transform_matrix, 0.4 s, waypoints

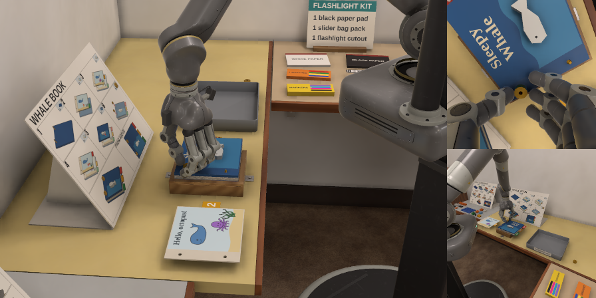R 338 446 80, 0 0 -100, -97 -24 0, 22, tips 0 -24 175, 30 19 176, 0 22 178, -30 19 176. Base. Camera -636 1040 804, 69 -50 -52, -59 -81 -1
matrix: 0.241 -0.970 0.002 0.338 -0.970 -0.241 0.003 0.446 -0.002 -0.003 -1.000 0.080; gripper: 0.022; thumb: 0.000 -0.024 0.175; index: 0.030 0.019 0.176; middle: 0.000 0.022 0.178; ring: -0.030 0.019 0.176
base: 0.000 0.000 0.000

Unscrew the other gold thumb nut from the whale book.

matrix: -0.556 -0.831 0.003 0.338 -0.831 0.556 0.000 0.447 -0.002 -0.002 -1.000 0.082; gripper: 0.026; thumb: 0.000 -0.026 0.175; index: 0.030 0.023 0.178; middle: 0.000 0.024 0.178; ring: -0.030 0.023 0.177
